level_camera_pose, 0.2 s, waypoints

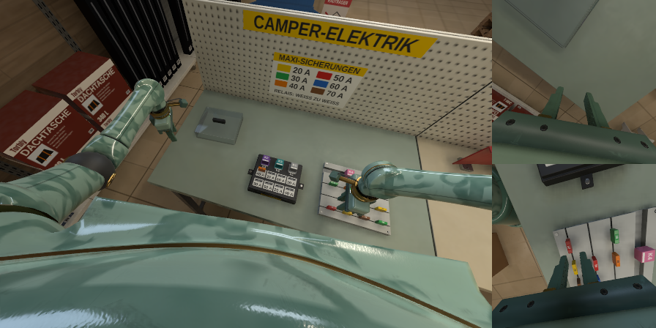R 330 605 171, -1 100 0, 30 0 95, 23. L -300 589 457, 0 100 0, 21 0 -98, 40. Base. Camera 685, 0 88 47, 100 0 0
R582651293499600500530500595023 L425647364500600500521500402040 B500500500

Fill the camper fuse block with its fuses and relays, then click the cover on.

R589652289499600500530500595023
